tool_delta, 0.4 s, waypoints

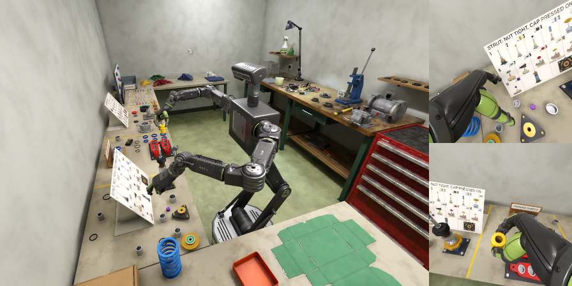R -359 621 1272, 9 87 -49, -99 1 -17, 31, tips 15 22 124, 23 67 125, 7 68 125, -10 43 56, -22 42 51. L -248 694 734, -8 97 23, 94 0 34, 95, tips 15 8 124, 24 -102 126, 7 -102 125, -10 -40 66, -21 -39 60. Base. Camera 929, 0 51 86, 100 0 0

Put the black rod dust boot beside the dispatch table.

R500500500500500500485t501521494i499489497m499490496r500499501l501499501 L646515522500517500501t500500500i500499500m500500499r500500500l500500500 B500500500
